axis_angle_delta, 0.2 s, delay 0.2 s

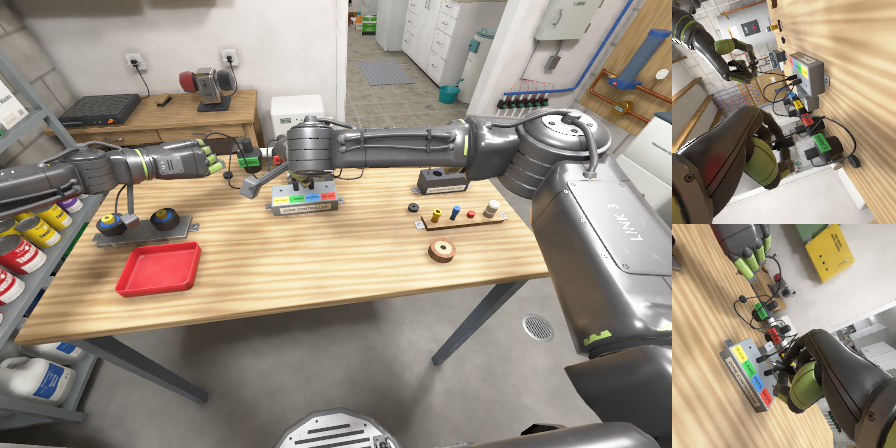R 580 7 141, 35 -16 -92, 87 42 26, 2, tips 18 34 105, 18 58 107, 7 45 63, -10 43 56, -22 42 51. L 668 212 138, 89 -20 -41, 21 98 -3, 2, tips 18 -35 105, 18 -58 107, 6 -45 62, -10 -43 55, -22 -42 51. Base. Camera 102 -9 504, 67 -9 -74, -13 -99 0

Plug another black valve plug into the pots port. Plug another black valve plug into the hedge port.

right position: 1.9 1.9 1.5; rotation: -0.79 -0.43 0.44 17.1; gripper: 0.0; thumb: 0.0 0.9 -0.5; index: 0.2 -1.1 -0.6; middle: 0.0 0.0 0.0; ring: 0.0 0.0 0.0; little: 0.1 -0.1 0.1
left position: 0.0 0.0 0.0; gripper: 0.0; thumb: 0.0 -0.8 -0.4; index: 0.2 1.0 -0.5; middle: 0.0 -0.1 -0.1; ring: 0.0 0.0 -0.1; little: 0.0 -0.1 0.0
base: 0.0 0.0 0.0
